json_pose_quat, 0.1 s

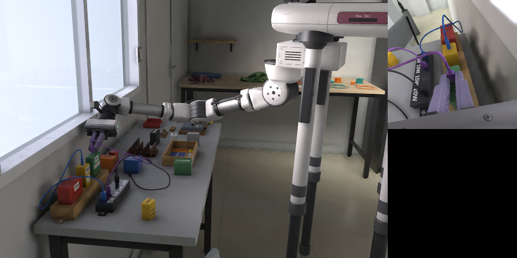R 788 383 956, -27 82 -50, 95 31 -1, 11. Base. Camera -95 1400 1400, 42 -86 -27, -90 -44 1
{"arm": {"position": [0.788, 0.383, 0.956], "rotation": [0.407, -0.510, -0.699, -0.293], "gripper": 0.011}, "base": [0.000, 0.000, 0.000]}

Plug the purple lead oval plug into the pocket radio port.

{"arm": {"position": [0.787, 0.384, 0.947], "rotation": [0.406, -0.512, -0.699, -0.290], "gripper": 0.000}}
